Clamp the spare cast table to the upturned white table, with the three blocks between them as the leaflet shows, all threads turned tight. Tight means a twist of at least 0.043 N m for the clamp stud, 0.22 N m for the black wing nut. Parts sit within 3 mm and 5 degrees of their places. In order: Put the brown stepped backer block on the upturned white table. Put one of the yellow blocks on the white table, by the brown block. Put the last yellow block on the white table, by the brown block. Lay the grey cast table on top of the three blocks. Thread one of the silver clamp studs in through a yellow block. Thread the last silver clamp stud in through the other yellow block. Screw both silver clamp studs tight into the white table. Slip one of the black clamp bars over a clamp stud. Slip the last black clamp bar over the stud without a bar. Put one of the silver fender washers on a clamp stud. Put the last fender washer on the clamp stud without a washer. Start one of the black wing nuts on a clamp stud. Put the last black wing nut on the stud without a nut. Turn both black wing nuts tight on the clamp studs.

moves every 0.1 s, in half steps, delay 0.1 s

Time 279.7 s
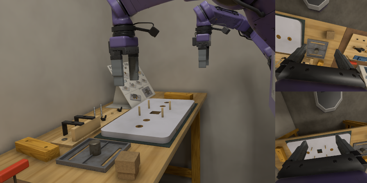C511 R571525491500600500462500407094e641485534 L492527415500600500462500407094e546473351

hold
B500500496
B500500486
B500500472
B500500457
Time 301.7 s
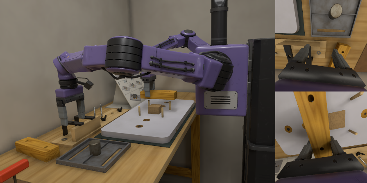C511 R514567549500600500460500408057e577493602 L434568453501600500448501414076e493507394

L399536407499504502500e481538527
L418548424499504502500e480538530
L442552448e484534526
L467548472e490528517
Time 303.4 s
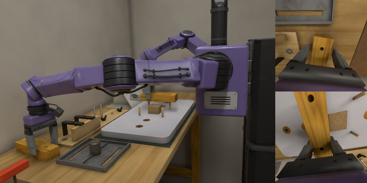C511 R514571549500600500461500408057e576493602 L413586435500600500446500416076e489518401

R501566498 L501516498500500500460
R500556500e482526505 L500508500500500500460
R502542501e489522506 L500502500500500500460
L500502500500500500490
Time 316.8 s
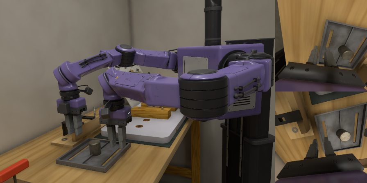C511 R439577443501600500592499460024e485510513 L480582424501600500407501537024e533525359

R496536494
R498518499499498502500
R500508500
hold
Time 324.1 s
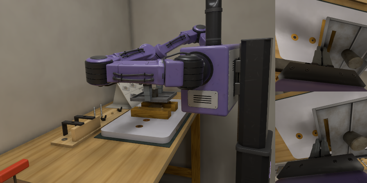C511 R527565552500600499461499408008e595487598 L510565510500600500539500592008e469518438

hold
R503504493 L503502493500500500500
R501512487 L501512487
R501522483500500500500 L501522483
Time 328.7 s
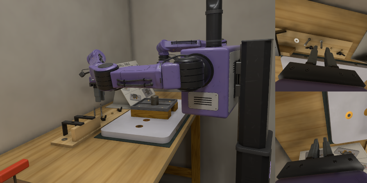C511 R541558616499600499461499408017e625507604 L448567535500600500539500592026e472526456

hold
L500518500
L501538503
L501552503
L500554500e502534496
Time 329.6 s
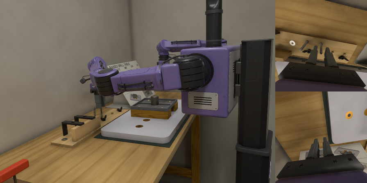C511 R541558616499600500461499408017e625507604 L448576535500600500539500592026e472531455

hold
L500502500500500500474
hold
hold
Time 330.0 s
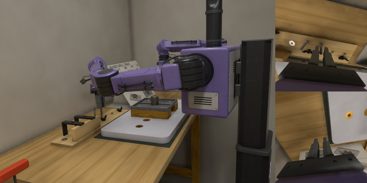C511 R542558616499600500461499408017e625507604 L448577535500600500539500592007e472532455

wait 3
L500482500
L500462500
L500440500
L504424500500498500500
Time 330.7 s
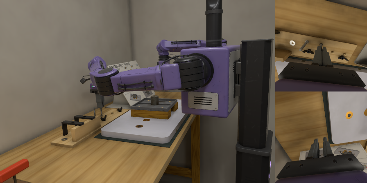C511 R541558616499600499461499408017e625507604 L448575535500600500539500592006e472531456

L525410507500488500500e502448505
L553402515500478500500e504442511
L583412524500466500500e507442510
L605428530500456500500e509442515
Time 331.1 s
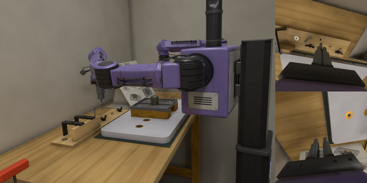C511 R541558616499600500461499408017e625507604 L450563536500600500535500594006e472523456

L620450532500450500500e511446516
L624466531501446498500e513450521
L626478532501446498500e515456524
L627484535499446497500e521456527
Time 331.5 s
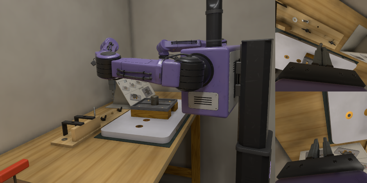C511 R542558616499600500461499408017e625507604 L467553540499600500512500599006e474515458

L627488535498446499500e526456536
L627488535500446500500e529456539
L627488535500444500500e533454539
L628490533501444498500e536458542
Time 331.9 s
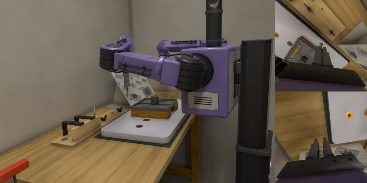C511 R541558616499600500461499408017e625507604 L486551545500600500484500599006e477508463

L628492533501444498500
L628496533501446498500
L627504535500446500500
L625516534500446500500e554470555
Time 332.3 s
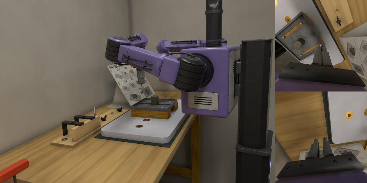C511 R541558616499600500461499408017e625507604 L505550550500600500456500590006e483502470

L621540532500448500500e553486557
L611564530500452500500e547504556
L586584523500464500500e534520546
L557590515501476498500e519530535
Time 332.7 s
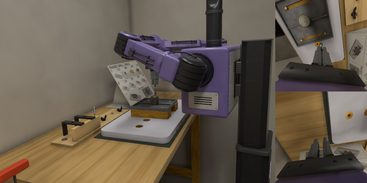C511 R542558616499600500461499408017e625507604 L523554555499600499434500575006e492498478

L530576507501486498500e506530520
L513556501e500524511
L504534500e498516505
hold
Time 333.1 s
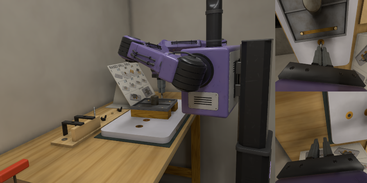C511 R542558616499600499461499408017e625507604 L531565557500600499426500567006e494502483

L500508500
hold
hold
hold
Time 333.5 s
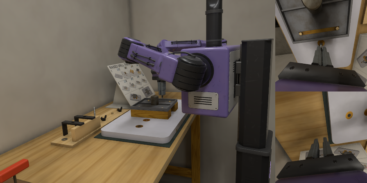C511 R542558616499600500461499408017e625507604 L531569557500600500426500567006e494503483

hold
L500502500
L502504501
L502510501
L500512500
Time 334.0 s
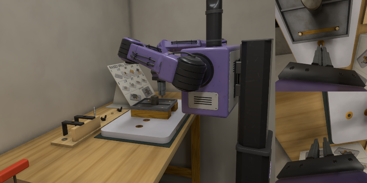C511 R542558616499600499461499408017e625507604 L531569558500600500426500567006e494504483

L500514500
L500514500500508500500
L501510498500544500500
L500506500502586501500e487540501
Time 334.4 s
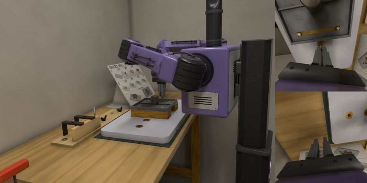C511 R542558616499600500461499408017e625507604 L531571558500600499427501568006e494504483

L498502499500622500500
L498502499500640500500e484562502
L498502499500648500500
L498502499500650500500e488566501
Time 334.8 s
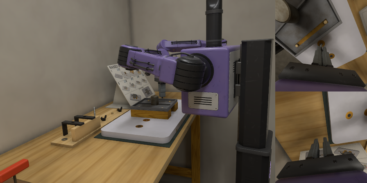C511 R542558616499600499461499408017e625507604 L531571558500600500467500595006e492510484

L498502499500652500500
L498502499500652500500e495564502
L498502499500652500500
L498504499500652500500e501564503
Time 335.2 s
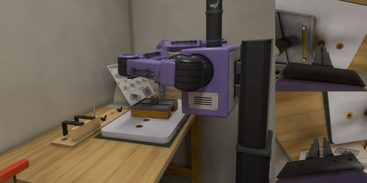C511 R542558616499600499461499408017e625507604 L531571558500600500543500590006e491519484

L498504499498652499500
L498504499498652499500e509568504
L498502499498652499500
L498502499498652499500e513564501
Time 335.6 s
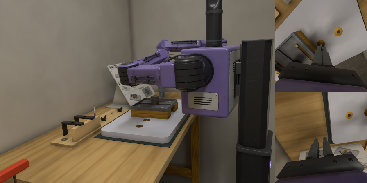C511 R542558616499600500461499408017e625507604 L531571558500600500597500524006e491528485

L498502499500652500500
L498502499500644500500e518558504
L498498499500608500500
L498494499500566500500
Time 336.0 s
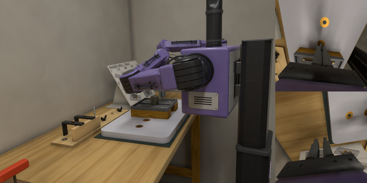C511 R542558616499600499461499408017e625507604 L531572558500600500586500449006e493536485

hold
hold
hold
hold
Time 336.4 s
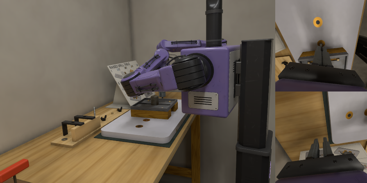C511 R542558616499600499461499408017e625507604 L531572558500600500574500433006e494540486

hold
L498494499500500500512
hold
hold
hold
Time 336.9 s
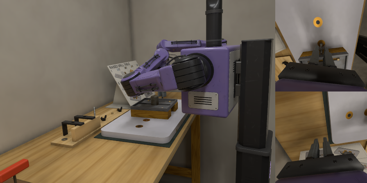C511 R542558616499600499461499408017e625507604 L531571558500600500574500433018e494539486

L500494500
L500486500
R499500493500490500500 L495468498500494500500
R498498484500470500500 L485448493500484500500
